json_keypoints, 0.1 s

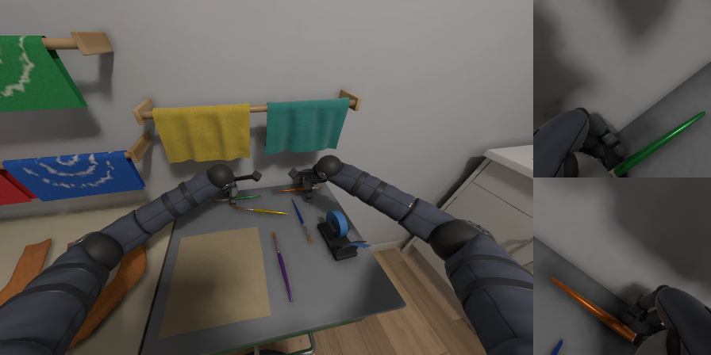R 662 -154 814, 0 0 -100, 99 15 0, 48, tips 15 4 125, 15 90 126, 6 43 74, -10 40 66, -21 39 60. L 622 128 815, 0 0 -100, -99 -15 0, 22, tips 15 -21 124, 15 -73 126, 6 -43 75, -10 -40 67, -21 -39 60. Base. Head 0 39. Camera 136 0 1315, 78 0 -63, 0 -100 0
{"right": {"points": [661.2, -153.4, 934.2, 628.2, -159.1, 814.1, 695.1, -148.7, 814.3], "thumb": [15.1, 3.9, 124.7], "index": [15.0, 89.9, 125.8], "middle": [6.1, 43.3, 74.1], "ring": [-9.7, 40.5, 66.1], "little": [-21.3, 39.4, 59.7]}, "left": {"points": [622.2, 127.6, 935.0, 601.3, 124.4, 815.0, 643.2, 131.0, 815.0], "thumb": [15.5, -20.8, 124.2], "index": [14.9, -73.1, 125.6], "middle": [6.3, -43.4, 74.7], "ring": [-9.8, -40.0, 66.5], "little": [-21.3, -39.0, 59.8]}, "base": [0.0, 0.0, 0.000], "head": [-0.001, 0.681]}

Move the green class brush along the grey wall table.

{"right": {"points": [661.6, -153.4, 933.8, 630.7, -158.8, 813.8, 692.9, -149.1, 813.9], "thumb": [15.1, 6.9, 124.7], "index": [15.0, 87.4, 125.8], "middle": [6.1, 43.2, 74.1], "ring": [-9.6, 40.6, 66.6], "little": [-20.9, 39.5, 60.1]}, "left": {"points": [622.5, 127.7, 934.3, 604.9, 125.1, 814.4, 639.9, 130.5, 814.3], "thumb": [15.5, -24.7, 124.2], "index": [15.0, -67.6, 125.6], "middle": [6.3, -43.4, 75.0], "ring": [-9.8, -40.0, 66.7], "little": [-20.6, -39.0, 59.4]}}
